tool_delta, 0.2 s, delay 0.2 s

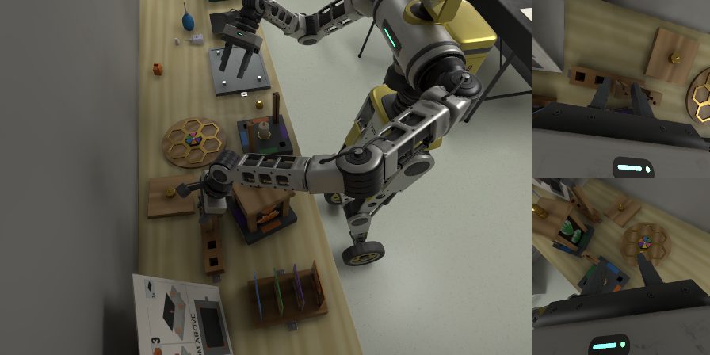R -111 715 847, -36 71 -61, -86 0 51, 54. L -176 827 420, -40 91 -8, -19 0 98, 36. Base. Camera 972, -1 84 54, 100 1 0

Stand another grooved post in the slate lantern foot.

R500500500 L494500515500500500500 B500500500
